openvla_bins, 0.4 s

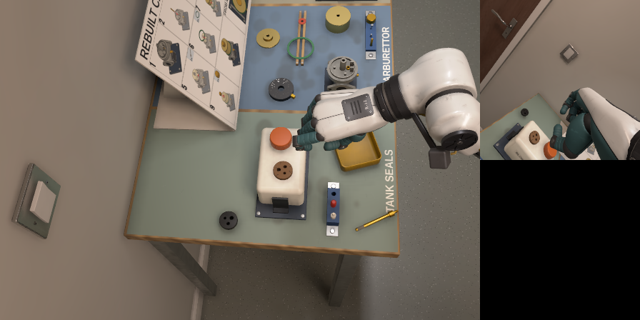R 123 -20 802, -29 35 89, -94 4 -33, 11, tips 18 29 107, 17 66 108, 6 43 75, -10 40 66, -22 39 60. Base. Camera 1815, -12 -42 -90

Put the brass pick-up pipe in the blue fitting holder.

148 144 146 152 98 56 28 128 128 128 128 128 128 128 128 128 128 128 128 128 128 128 128 128 128
